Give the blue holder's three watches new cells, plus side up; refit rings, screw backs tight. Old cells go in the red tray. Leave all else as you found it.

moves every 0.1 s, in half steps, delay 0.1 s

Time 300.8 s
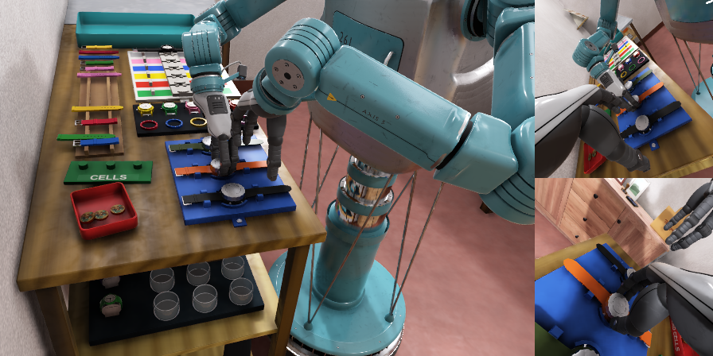C535 R490616430500600500536500407036t510522624i525572625m507572624e478576522 L506589395500600500548500412090t515506624i523400625m507401625e579556347

hold
hold
R500500500500500500500t513526493i497487497
hold
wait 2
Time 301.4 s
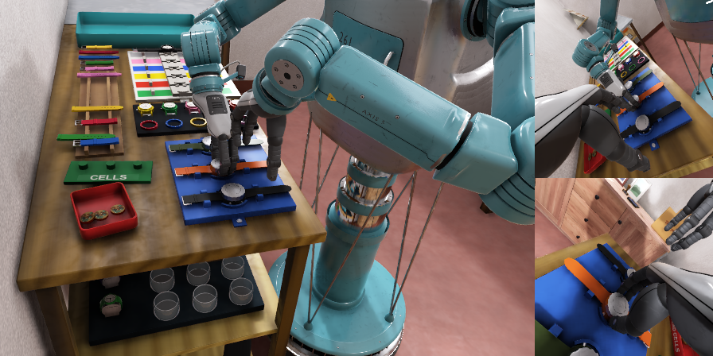C535 R490616430500600500538500407037t512521624i525573625m506572625e478575522 L506589395500600500548500412090t515506624i523400625m507401625e579556347

Rt509517496i498491498m499493498
Rt502504500i499498500m500498500
Rt500499500i500501500m500501500
Rt500499500i500501500m500502500
Rt501499500i500502500m500502500
Rt501498500i500502500m500502500
Rt502492500i500507500m500506500
Rt503493500i499506500m500505500
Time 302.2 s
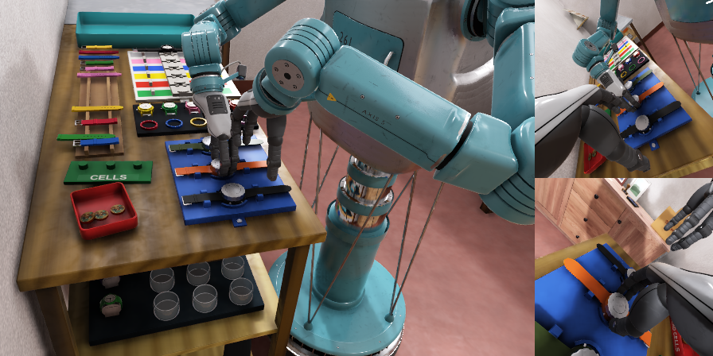C535 R490617430500600500537500407041t511519624i525576625m506575625e478576522 L506589395500600500548500412090t515506624i523400625m507401625e579556347

Rt503496500i499503500
hold
R500496500500502500500
R500484498500504500500i500499500
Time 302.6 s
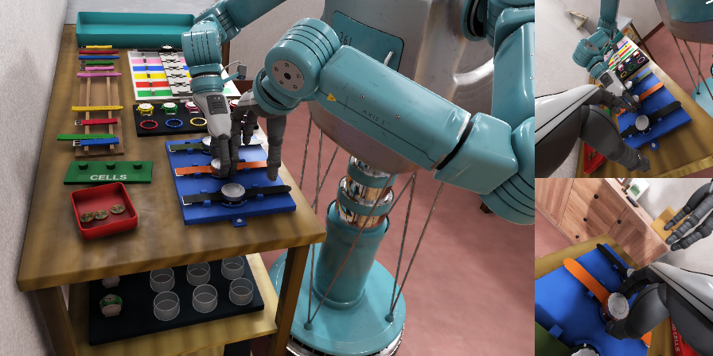C535 R490617430500600500537500407052t514513624i524581625m506580625e478576522 L506589395500600500548500412090t515506624i523400625m507401625e579556347

R498468500500504500500
R497454510500504500500
R495448526500506500500t501496500i500504500m500504500
R492446549500510500500t501491500i500510500m500510500
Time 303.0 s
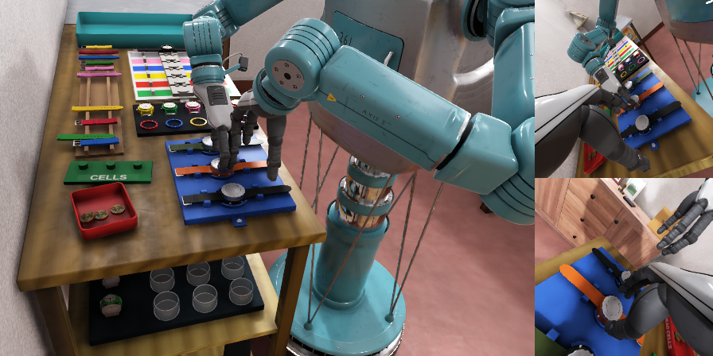C535 R490611430500600500534500406052t515513624i524580625m506580625e477574523 L506589395500600500548500412090t515506624i523400625m507401625e579556347

R489446571500514500500t500486500i500514500m500515500
R487446581500516500500t500485500i500514500m500515500
R487446583502516498500i500510500
R488450577502514498500m500505500
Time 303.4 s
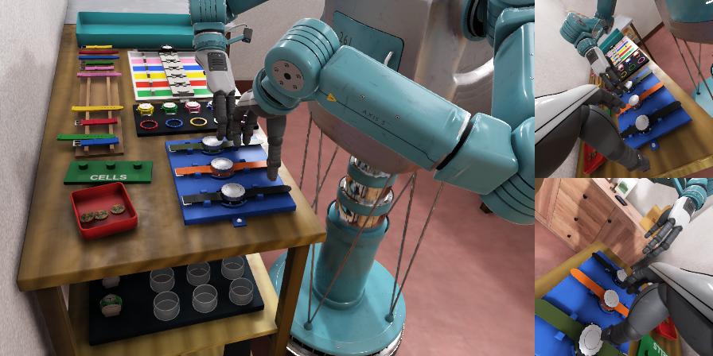C535 R488599443500600499525499403080t515500624i524594626m506594625e475568536 L506589395500600500548500412090t515506624i523400625m507401625e579556347

R489456567500512500500
R492466549500510500500
R494478531502506498500
R498492516502504498500
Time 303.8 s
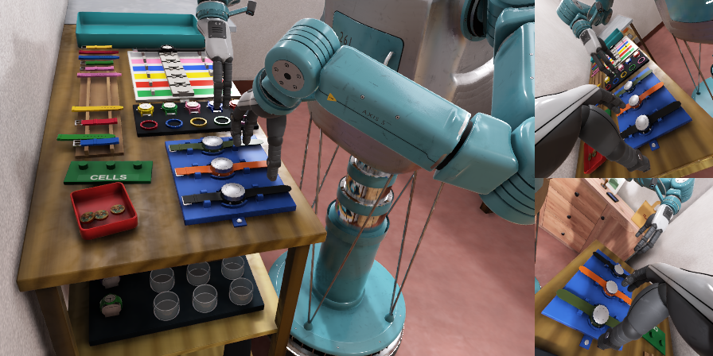C535 R486590458500600499516499401090t515495624i524600625m506599625e476560550 L506589395500600500548500412090t515506624i523400625m507401625e579556347

R499498504
R500500500500500500500
hold
hold
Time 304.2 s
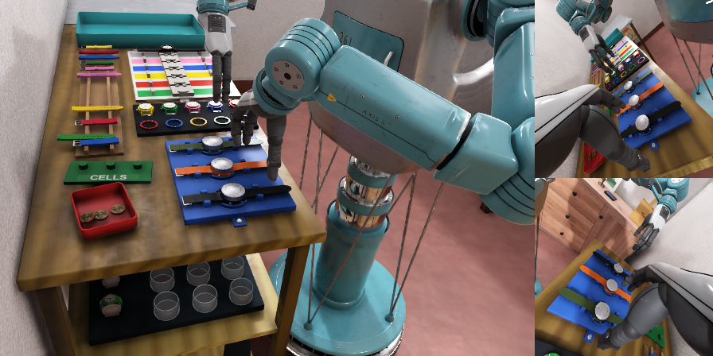C535 R485588460500600500514500401090t515495624i524600625m506599625e477559552 L506589395500600500548500412090t515506624i523400625m507401625e579556347

hold
hold
hold
hold
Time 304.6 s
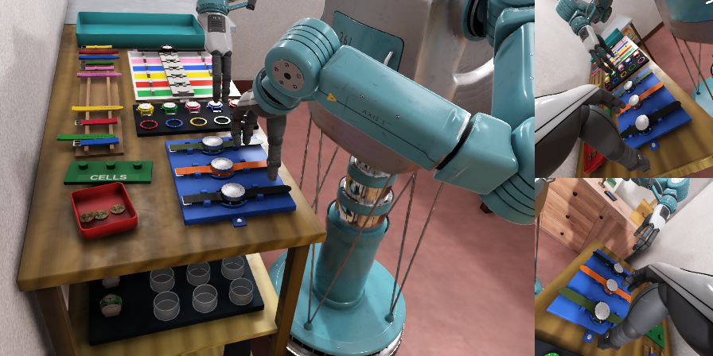C535 R485589460500600500514500401090t515495624i524600625m506599625e477559552 L506589395500600500548500412090t515506624i523400625m507401625e579556347

hold
hold
hold
hold
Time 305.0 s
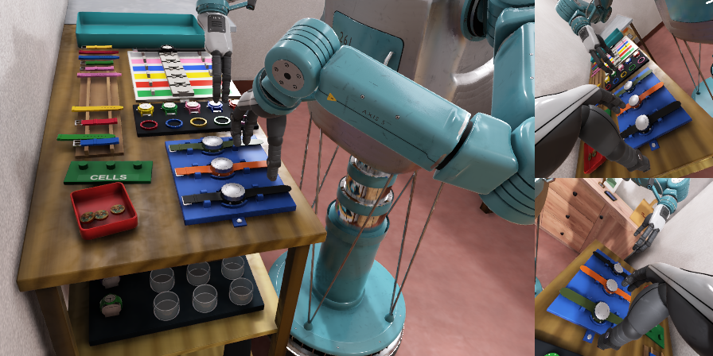C535 R485589460500600500514500401090t515495624i524600625m506599625e477559552 L506589395500600500548500412090t515506624i523400625m507401625e579556347

done
